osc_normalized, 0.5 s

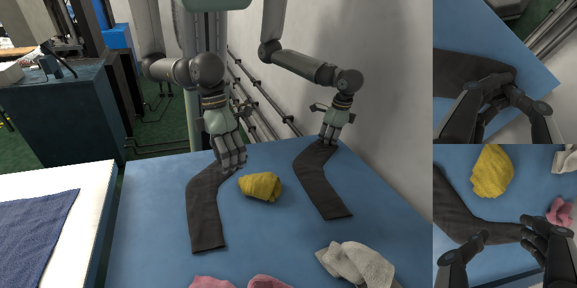R 525 -126 982, 37 6 -93, 92 14 37, 50, tips 0 -35 145, 23 32 146, 0 33 147, -23 33 146. L 417 326 859, 1 0 -100, -52 85 0, 0, tips 0 8 145, 23 3 143, 0 -10 146, -23 5 143. Base. Camera 923 -273 1378, -75 23 -62, 31 95 -2

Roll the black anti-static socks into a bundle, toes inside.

[0.000, 0.000, 0.000, 0.000, 0.000, 0.000, 0.21, 0.000, 0.000, 0.000, 0.000, 0.000, 0.000, 0.000, 0.000, 0.000, 0.000, 0.000, 0.000, 0.012, -0.014, 0.051, 0.002, -0.045, 0.020, 0.99, 0.000, -0.009, -0.007, 0.000, 0.000, 0.000, 0.000, 0.000, 0.000, 0.000, 0.000, 0.000, 0.000, 0.000, 0.000]
